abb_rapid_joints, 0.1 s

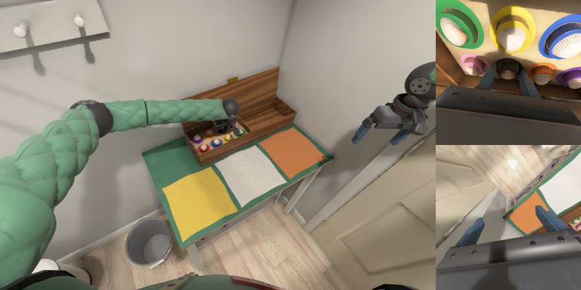R joints -26 142 -10 126 119 -32 28, 563 -480 343, 0 0 -100, 0 100 0, 110. L joints 68 21 -95 83 -133 76 -85, 866 6 74, 35 16 -92, -41 91 0, 48. Torso joints 838. Base. Head 2 50. Camera 142 -1 812, 64 2 -77, 3 -100 0
T_ROB_R: MoveAbsJ [-26.0,141.9,-10.3,126.2,118.6,-31.8,28.4], vmax, fine, tool0;
T_ROB_R: g_MoveTo 110.0;
T_ROB_L: MoveAbsJ [68.0,20.6,-94.7,82.6,-133.3,76.1,-84.6], vmax, fine, tool0;
T_ROB_L: g_MoveTo 48.5;
Set_torso [837.8];
Set_base [0.0,0.0,0.0];
Set_head [2.0,50.0];

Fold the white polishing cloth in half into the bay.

T_ROB_L: MoveAbsJ [68.2,20.7,-94.6,82.9,-133.2,76.4,-84.6], vmax, fine, tool0;
T_ROB_L: g_MoveTo 55.5;
